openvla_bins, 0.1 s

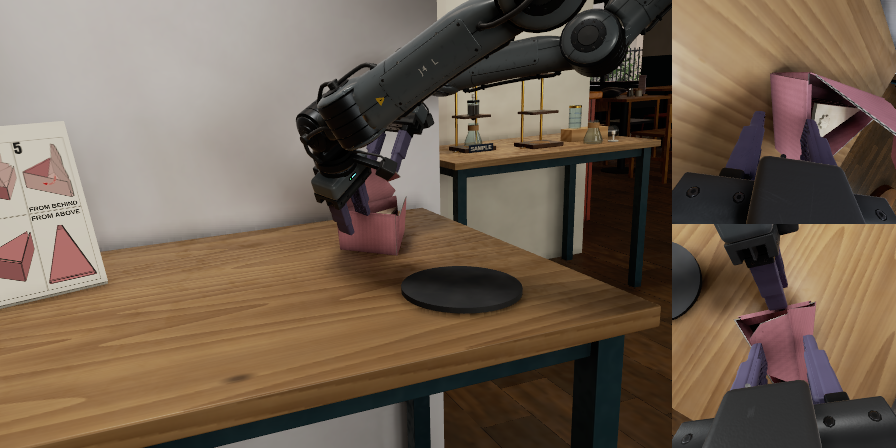R 86 -114 1060, -32 93 -18, -83 -18 53, 40. L 31 -12 1004, 23 67 71, 58 -68 46, 40. Base. Camera 306, -6 -97 -24

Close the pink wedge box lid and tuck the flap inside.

129 136 125 135 121 128 109 128 128 128 128 128 128 106 128 128 128
